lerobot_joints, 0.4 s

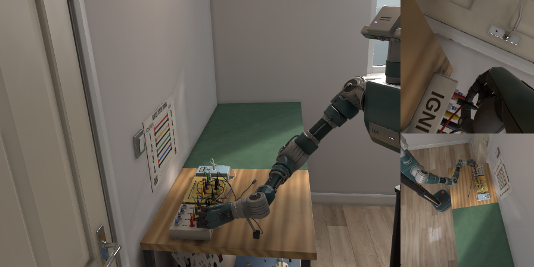R joints 41 18 -57 68 -35 -65 14, 711 -189 68, 39 -86 -31, 91 41 2, 0, tips 18 35 106, 19 55 108, 7 45 65, -10 42 58, -22 41 53. Torso joints 796. Base. Camera 1066 1003 851, -29 -89 -34, -94 33 -8
{"j1.pos": 41.3, "j2.pos": 18.1, "j3.pos": -57.5, "j4.pos": 68.0, "j5.pos": -34.8, "j6.pos": -65.5, "j7.pos": 13.7, "grip.pos": 0, "thumb_x.pos": 18.3, "thumb_y.pos": 35.3, "thumb_z.pos": 106.2, "index_x.pos": 18.7, "index_y.pos": 55.4, "index_z.pos": 107.8, "middle_x.pos": 6.7, "middle_y.pos": 44.8, "middle_z.pos": 65.0, "ring_x.pos": -9.8, "ring_y.pos": 42.5, "ring_z.pos": 58.1, "little_x.pos": -21.8, "little_y.pos": 41.0, "little_z.pos": 52.6, "t1.pos": 795.8, "forward.pos": 0.0, "left.pos": 0.0, "turn_left.pos": 0.0}

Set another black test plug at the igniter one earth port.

{"j1.pos": 41.1, "j2.pos": 17.9, "j3.pos": -56.8, "j4.pos": 67.3, "j5.pos": -33.3, "j6.pos": -64.3, "j7.pos": 14.1, "grip.pos": 0, "thumb_x.pos": 20.6, "thumb_y.pos": 49.6, "thumb_z.pos": 98.7, "index_x.pos": 21.6, "index_y.pos": 42.0, "index_z.pos": 99.5, "middle_x.pos": 6.7, "middle_y.pos": 44.8, "middle_z.pos": 63.5, "ring_x.pos": -9.8, "ring_y.pos": 42.5, "ring_z.pos": 56.5, "little_x.pos": -21.6, "little_y.pos": 42.0, "little_z.pos": 52.0, "t1.pos": 795.7, "forward.pos": 0.0, "left.pos": 0.0, "turn_left.pos": 0.0}
